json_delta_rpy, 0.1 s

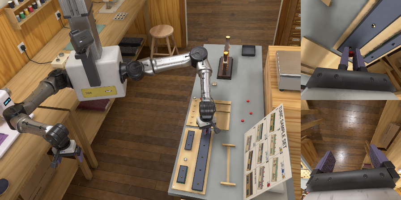R 576 -71 237, 0 0 -100, 0 -100 0, 94. L 322 604 57, 0 0 -100, 24 -97 0, 15. Base. Camera 1348 426 1243, -74 -8 -66, 1 99 -12

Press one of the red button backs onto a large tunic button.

{"left": {"position": {"x": 0.0, "y": 0.0, "z": -0.9}, "grip": 0.09}}
